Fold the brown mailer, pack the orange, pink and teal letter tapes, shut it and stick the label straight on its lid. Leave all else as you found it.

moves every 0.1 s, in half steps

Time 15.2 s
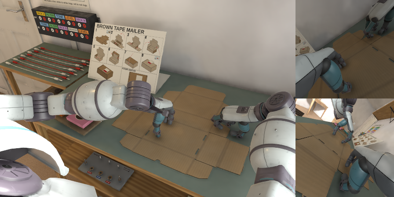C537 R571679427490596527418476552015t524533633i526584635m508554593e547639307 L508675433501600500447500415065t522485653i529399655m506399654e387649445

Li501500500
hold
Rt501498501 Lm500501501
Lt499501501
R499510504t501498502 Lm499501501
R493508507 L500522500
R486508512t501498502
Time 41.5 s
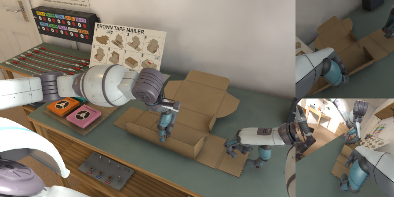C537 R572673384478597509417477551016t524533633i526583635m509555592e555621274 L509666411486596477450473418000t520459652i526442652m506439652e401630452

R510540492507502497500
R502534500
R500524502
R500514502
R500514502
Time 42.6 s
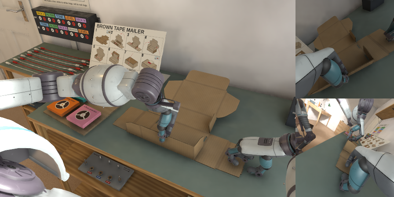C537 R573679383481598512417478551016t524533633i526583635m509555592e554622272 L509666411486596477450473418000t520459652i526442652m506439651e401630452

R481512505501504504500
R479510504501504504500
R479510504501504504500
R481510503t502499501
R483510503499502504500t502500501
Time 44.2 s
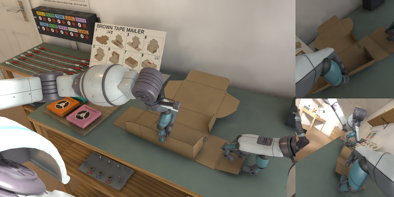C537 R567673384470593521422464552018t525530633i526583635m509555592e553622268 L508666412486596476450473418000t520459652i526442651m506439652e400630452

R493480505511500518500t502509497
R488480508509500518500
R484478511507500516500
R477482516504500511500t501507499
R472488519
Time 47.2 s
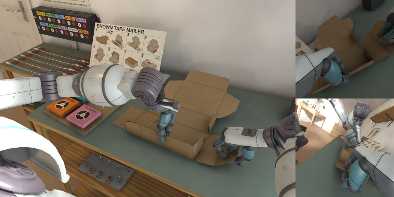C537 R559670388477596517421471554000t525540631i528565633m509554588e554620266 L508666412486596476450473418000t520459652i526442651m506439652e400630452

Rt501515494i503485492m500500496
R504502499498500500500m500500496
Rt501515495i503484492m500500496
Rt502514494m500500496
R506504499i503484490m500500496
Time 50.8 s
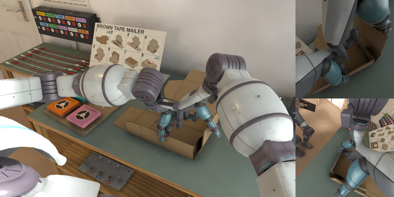C537 R538651403518597487422522558084t521487652i521627654m509555593e559614291 L509666412486596476450473418000t520459652i526442651m506439652e400630452

R587470493504552513500i500490501
R587476500498556514500i500493500
R576490508491552515500t500499500
R566504516483550517500i500496500
R560512519478548518500t500508502i500499500e504496531
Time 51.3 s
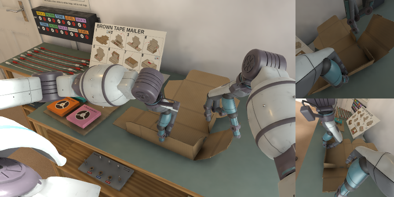C537 R557646403496597477456519588078t521486652i521614655m509555593e560611287 L508666412486596477450473418000t520459652i526442651m506439652e400630452

R555514520476548520500t500518504i500490501m500499498e503496537
R551512519476544518500t500505501i500498500m500499500
R546512516479538515500t500503500m500500501
R536512513484530511500t500502498i500503499
R527508507491520506500t500508499
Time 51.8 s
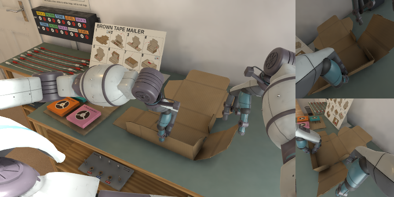C537 R568648407469589465486532594064t521498654i521611655m509554593e560611296 L509666412486596476450473418000t520459652i526442651m506439652e400630452

R515506505495512503500t500503500i500494500m500500499
R508504503496506501500t500515501i501483500m500500496
R506504503t500502500i500501500m499500500
Rt500501499m500500501
Rt500496499m500500502
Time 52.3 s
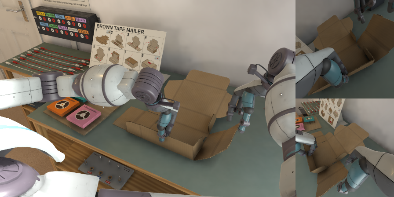C537 R570648407466587464491535593054t521507654i521607655m508554592e560611298 L509666412486596476450473418000t520459652i526442651m506439652e400630452

hold
Ri500501500
R507508505499506506500 L498522498
R514518511497516516500 L498524498500502502500
R522528514496522524500 L498528498500504502500
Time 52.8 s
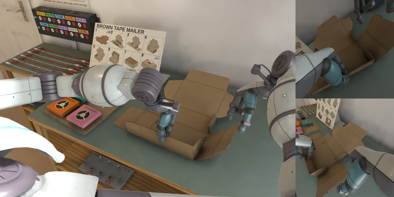C537 R571650408457584466496535593057t521505653i521610655m509554593e560612299 L508666412486596477449473418000t520459652i526442651m506439651e400630452

R526530515495524528500 L498530498498504502500
R523532516495526528500 L498532498498504502500
R523532516495526526500 L498534498
R524532514495526526500 L499538496499504504500
R522532514495526528500 L497540495499504504500
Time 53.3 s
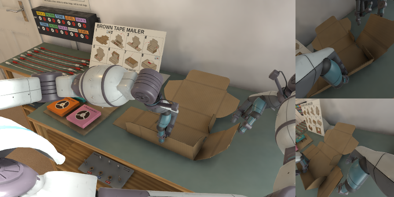C537 R576657413430568477508540591057t521505653i521610655m509554593e558618304 L509667412486596477447473420000t520461652i527444651m506441651e400630452

R517538517497524528500
R506542523499522528500e490524512 L496536497
R497542528501522527500 Le494508499
R486544530503520527500
R478538531504514523500
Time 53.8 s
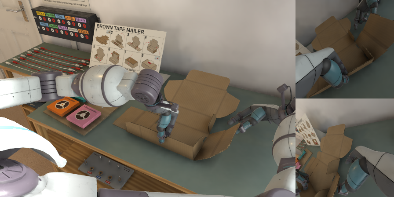C537 R574666419412547492515543589057t521505653i521610655m509554593e554625308 L509667412486596477446473420000t521461652i527444651m506441651e399630453

R472528532502508513500
R466514532501506506500
R462510530
R463506526502502502500
R465498524503500505500
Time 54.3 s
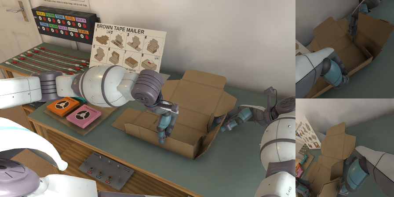C537 R565668426410543496516543589056t521505653i520609655m509554593e552631309 L508668412485596477446473420000t521461652i527443651m506442650e399630453

R471492513504502511500i501502500
R480484496507508519500
R485480483508512526500
R484480477508512526500 L497526495500502502500
R480482476508512524500i502500500e494516444
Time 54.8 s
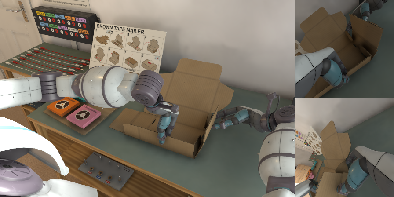C537 R559662424404526507517540590058t521505653i520613654m509554593e550636301 L508669412485596477446473420000t521460652i526443651m506442650e399630452

R476488477505508517500
R473492479502502513500t501500501i502498501
R473498481i501496501
R475500483499496504500i501495501
R474502485497494504500t501503500i501493501
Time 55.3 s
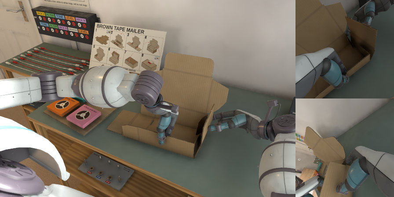C537 R554660419403520511518540590059t521505654i521615654m509554593e549637289 L508669411485596477446473420000t521461652i526443651m506443650e399630452

R478502488497492504500t500512500i501485501m500500497
Rt500517499i501479501m500499496
Rt500509500i501486501
Rt500499500i500494501m500500496
R490508500498496502500i501495500m500500496
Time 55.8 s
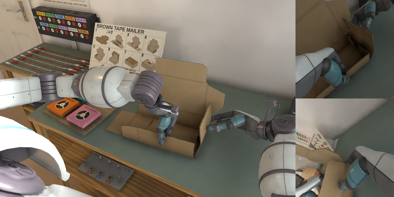C537 R553659418402519509516541590045t521516654i521609655m509554587e549637288 L508669411485596477446472420000t521461652i526443651m506443650e399630452

Rt500494500i500498500
R490506500i501497500m500501497
R489504506493492503500m500501499 L498524500500498500500
R485502518485482503500m500500501 L496524497500494500500
R481500527479476502500m500500503 L494524497500492502500
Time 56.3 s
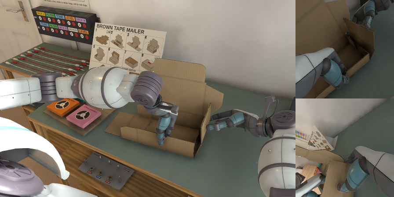C537 R552659419402519502511546588051t521511654i521611654m509554585e550636292 L508669411486596476449472419000t521461652i526443651m506443650e399631452

R480498531475472502500 L496524497500490502500
R481498527477476502500m500500502 L496524497500488500500
R480500519481488503500t501505500i501491501 L497522495500488500500
R482502509487502502500t501506500 L497522495502490502500
R482502499493516503500t501507500i501490501
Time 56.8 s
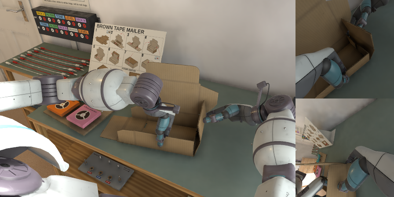C537 R549658424402517493505559580047t521514654i521608655m509554588e551632304 L507669410488596475457472414000t521461652i526443651m506443650e400633451

R481502494498524502500t501507499i501489500m500500499e504502434
R481506492504526503500t501507500i501488500e502500423
R481510491510526502500t501508499i501486499m500500498e495508424
R481516491514524499500t501509499i501485499m500500498
R482522489519520497500t500509499i501485499m500500497
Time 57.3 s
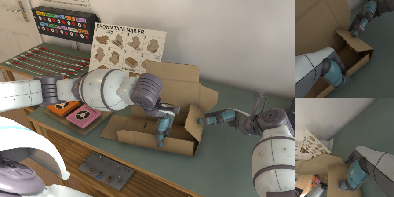C537 R546658423404519519526551582041t523519653i522605654m509554585e551634286 L506669410488596475457472414000t521461652i526443651m506443650e400633451

R484526489521514496500t499505500i500488500m500500496
R487530492518508493500t498501500i500492500m500500496
R487530496512500492500t497497500i499495501m500500497
R489530496506496491500t497495500i499497501m500501499
R491530496502494490500t497495500i499498500m500500501
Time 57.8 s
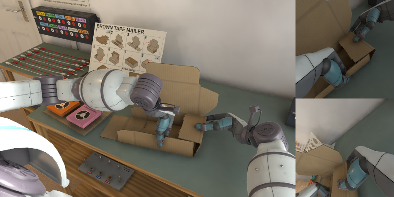C537 R545663422407523527534538586041t527519653i523606655m509555581e548638278 L506669410488596475457472414000t521461652i526443651m506443650e400633451

R492526497502494488500t496495500i499497500m500500503
R492530497502494488500i499497500m500499504
R492532497502494488500t491496500i499498500m500500505
R491534496502494488500t489496500m500500504
R491534496502494490500m500500504
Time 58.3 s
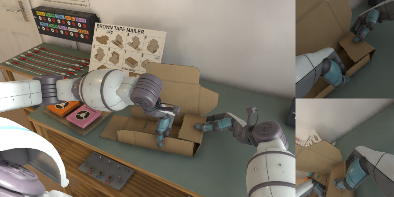C537 R545665422408531523533532589043t538517652i523607654m509554587e548638279 L506669410488596475457472414000t521461652i526443651m506443650e400633451

R490532498499496492500
R490532498t483496501m500500502
R491530496501500494500m500500502
Ri499498500
hold
hold
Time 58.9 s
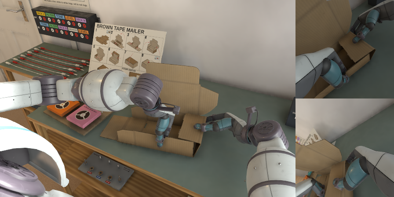C537 R545665422408532522533532589044t540516652i523607654m509554591e548638279 L506669410488596475457472414000t521461652i526443651m506443650e400633451

R490520500502502498500
R493512505504506501500m500500501
R495504507504508501500
R495498507504508503500
R496494509506508503500t487500500i500494500
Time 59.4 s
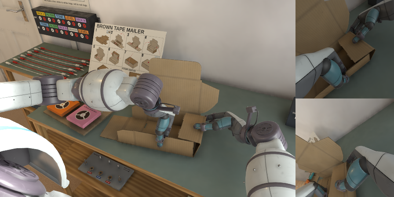C537 R545663423408528528536533587048t529513653i521608654m509554591e548638278 L506669410488596475457472414000t521461652i526443651m506443650e400633451

R496494509506506503500t491505500i501491501m500500497
R494496509503502505500m500500496
R492500509501500506500m500500496
R490502508501498506500i501493500m500500496
R491504506501498506500t498502500i500496500m500500496
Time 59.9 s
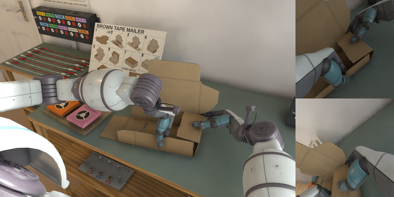C537 R544661425407523530536533587043t523515653i521604655m509554587e547640278 L506669410488596475457472414000t521461652i526443651m506443650e400633451

R491504504501498506500t498500500i500498500
R489506502501498506500m500500499
R490508500t499499500i501499500m500500502
R491508494502500500500t498498500i500499500m500500503e500498490
R494510491504500499500m500500504
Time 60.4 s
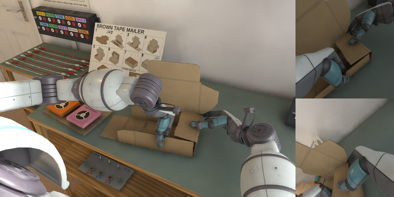C537 R541661425407519530535533588045t523515654i521606655m509554586e546641278 L506669410488596475457472414000t521461652i526443651m506443650e400633451

R494512491504500499500i500498500
R495512495502500498500t498498500m500500502
Rm500500502
Rt498499500i500496500
Rt498501500i500494500m500500499
Rt498503499i500492500m500500497
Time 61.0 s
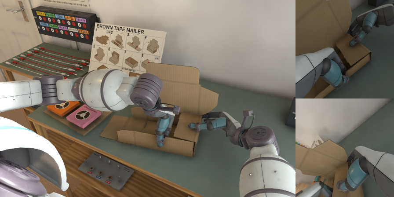C537 R540661424407520531536531588045t524515654i522607655m509554589e546641276 L506669410488596475457472414000t521461652i526443651m506443650e400633451

R500514500499494496500i500493500m500500496
R500520502497492493500t497501500i500494500m500500496
R499524504496490491500t497500500i500495500
R498526502494488489500t496500500i499496500m500501500
R497528504494488489500t494500500i499497500m500500502
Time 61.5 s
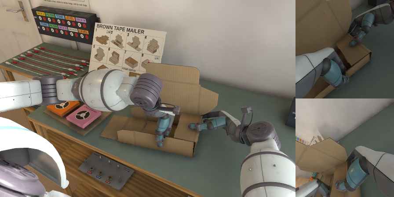C537 R540663424406526523531531590047t530513653i523606654m509555585e546640279 L506669410488596475457472414000t521461652i526443651m506443650e400633451

R497532504496490489500t492500500m500500503
R498534502496490489500i499497500m500500503
R496534501498492489500t488505500i500494500m500500501
R496532501499494492500t486510500i500490500m500500498
R494530501499496494500t485514500i500487500m500500496
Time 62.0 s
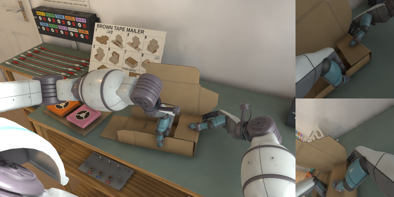C537 R540666424407532516527532591050t538510653i523605654m509554586e548640284 L506669409488596475457472414000t521461652i526443651m506443650e400633451

Rm500500496
R494528499t484513500i500489500m500500496
Rt484512500i500490500m500500496
Ri500491500
Rt484511500m500501497
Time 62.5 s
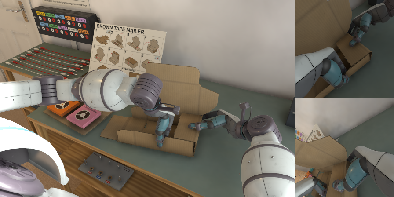C537 R541666425407533516527532591050t538510653i523605655m509555580e548639285 L506669409488596475457472414000t521461652i526443651m506443650e400633451

R494530499501498496500
R494532501501496496500
R496534501501494496500
R496534501503494496500
R496534499501494496500
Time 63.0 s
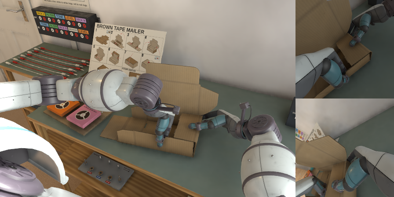C537 R541666425406533513524532592051t541508652i523604655m509556579e548640286 L506669409488596475457472414000t521460652i526442651m506443650e400633451

R496534499500494498500
R496534499
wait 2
R496534497
R499536496
R499538496
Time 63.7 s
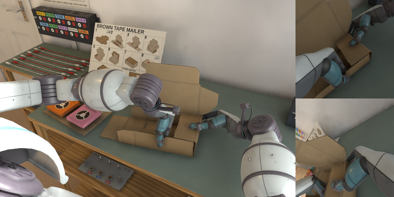C537 R541667425406532512523532592052t543508652i523604655m509556579e547640288 L506669409488596475457472414000t521460652i526442651m506443650e400633451

R499538496t480514501i499491500
R499538494t479515501i499490500
R499540494t479517501i499489500
Rt478519500i499486499
Rt478522500i499483499
